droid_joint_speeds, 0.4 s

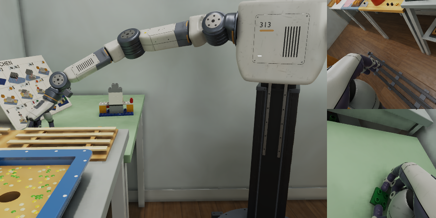R joints 31 81 -64 42 138 -31 -43, 400 -806 759, 0 -1 -100, 92 -39 0, 17, tips 17 22 107, 18 63 109, 6 44 65, -9 41 58, -21 41 53. L joints 75 38 -45 104 54 -103 45, 592 199 1085, 0 0 -100, -100 0 0, 96, tips 15 12 123, 21 -106 124, 4 -106 125, -13 -107 122, -28 -104 102. Torso joints 648. Base. Camera 1168 54 1150, -88 -40 -26, -41 91 -1

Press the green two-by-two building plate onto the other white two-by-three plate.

[0.02, 0.10, -0.01, 0.12, -0.06, 0.00, 0.10, 0.97, 0.000, 0.000, 0.000, 0.000, 0.000, 0.000, 0.000, 0.003, -0.004, -0.002, 0.002, -0.001, -0.001, 0.002, -0.004, 0.00, 0.01, 0.00, 0.01, 0.00, 0.00, 0.00, 0.00, 0.000, 0.000, 0.000, 0.000, 0.000, 0.000, 0.000, 0.000, 0.000, 0.000, 0.000, 0.000, 0.000, 0.000, 0.000, 0.000, 0.000, 0.000, 0.000]
